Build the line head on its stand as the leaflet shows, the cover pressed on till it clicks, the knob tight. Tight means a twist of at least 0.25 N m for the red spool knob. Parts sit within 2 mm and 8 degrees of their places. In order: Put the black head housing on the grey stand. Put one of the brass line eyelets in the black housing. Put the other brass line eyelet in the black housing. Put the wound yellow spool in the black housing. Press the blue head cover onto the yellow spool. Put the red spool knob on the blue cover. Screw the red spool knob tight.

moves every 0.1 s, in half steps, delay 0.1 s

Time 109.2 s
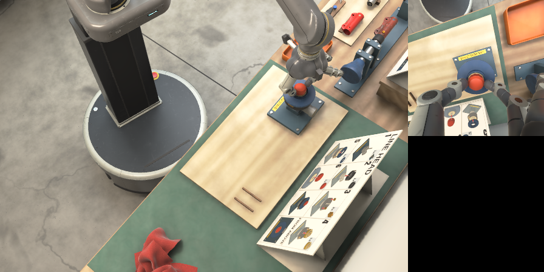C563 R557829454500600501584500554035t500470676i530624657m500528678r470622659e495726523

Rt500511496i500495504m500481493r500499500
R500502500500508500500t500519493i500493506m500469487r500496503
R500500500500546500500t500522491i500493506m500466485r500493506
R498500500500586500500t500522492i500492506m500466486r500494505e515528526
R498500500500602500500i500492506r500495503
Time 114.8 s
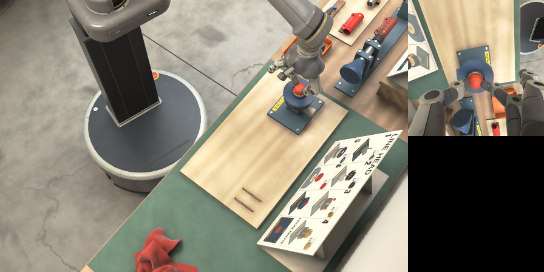C563 R556828454500600499441501581021t500476674i530599675m500520676r470605672e507781537

R502512500502514500500i500501499m500482494
R502512500500510498500t500511497m500481493
Rt500513496i500498501m500478492r500502498
Rt500514495i500497501m500477491
Ri500496502r500499501
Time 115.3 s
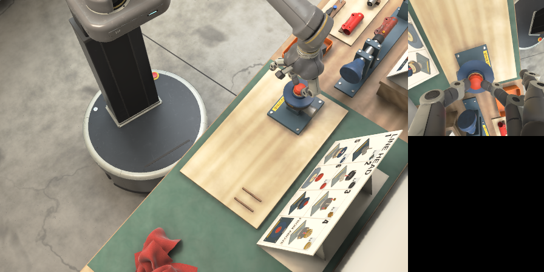C563 R556827454500600500449500586021t500477674i530600674m500520676r470609670e507781536

Rt500512496m500479492r500504497
R504510501t500505498i500506497m500487495r500509494
R504508501500500500500t500492501i500518489m500505500r500511492
R504506501t500484502i500523485m500516502r500513489
R502504502498500500500t500482502i500519487m500519502r500511490
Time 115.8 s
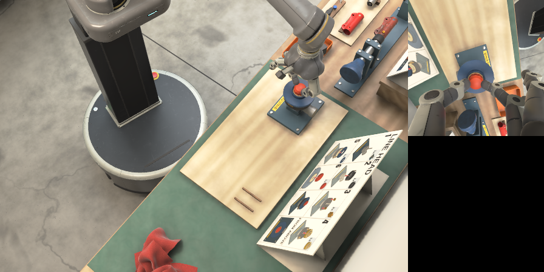C563 R556828454500600500449500586024t500475674i530607670m500521676r470615665e507781536

R500500500t500485501i500513490m500520502
R498492500t500497500m500505500r500508493
R498474498t500496500m500504500r500508493
R498454500500498498500m500501500r500505496
R489442506494490491500
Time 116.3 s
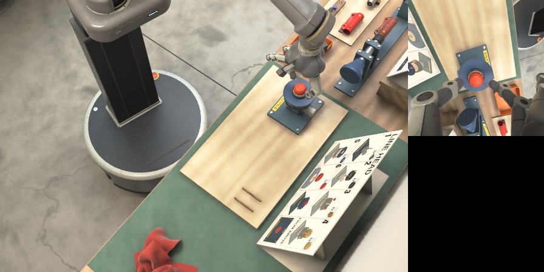C563 R557824454500600499449501586057t500460676i530624657m500539678r470624657e507780537

R478440512487482484500
R470446515484478480500
R470456515482476481500
R470464513482476481500
R470466513482478481500
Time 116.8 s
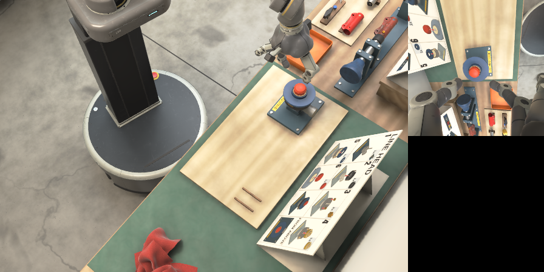C563 R550810457518598488435521573060t500458676i530624657m500541678r470624657e504774551

R470466513482478481500
R470466513482478481500
R472468513484478480500
R473470511485480482500
R479476508487484486500e492506522
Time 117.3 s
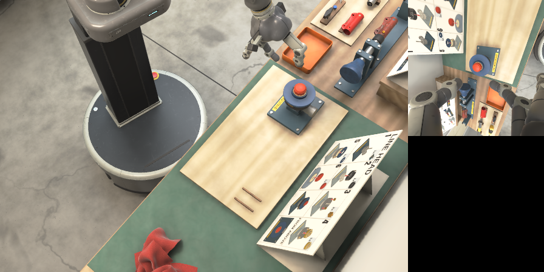C563 R543800461541589479428546552060t500458676i530624657m500541678r470624657e498774565

R485482507492488491500e496508513
R492492503495494497500e497500507
R498498500500498498500e499496504
R500500500e500498500
Re501500496
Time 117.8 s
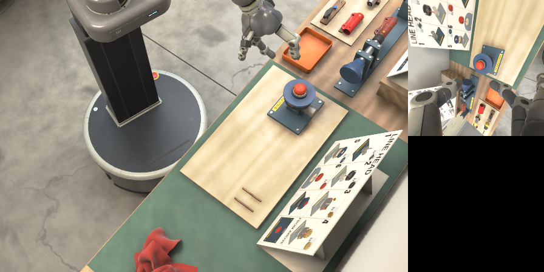C563 R540797462548585477427553544060t500458676i530624657m500541678r470624657e497774569

hold
hold
hold
hold
hold
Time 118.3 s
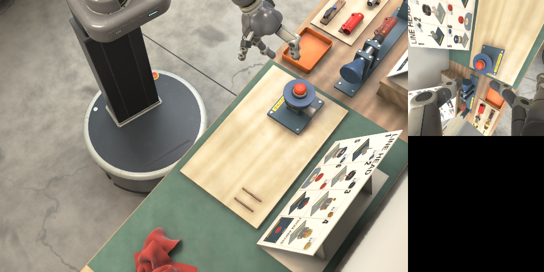C563 R540797462548585478427553544060t500458676i530624657m500541678r470624657e497775569

hold
hold
hold
hold
hold
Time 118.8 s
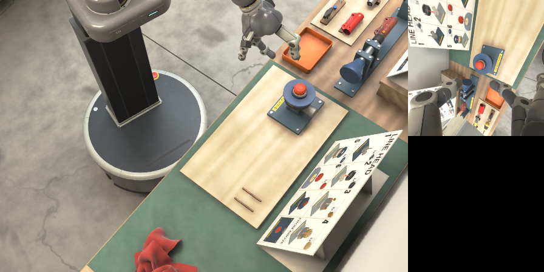C563 R540797462548585478427553544060t500458676i530624657m500541678r470624657e497775569

done
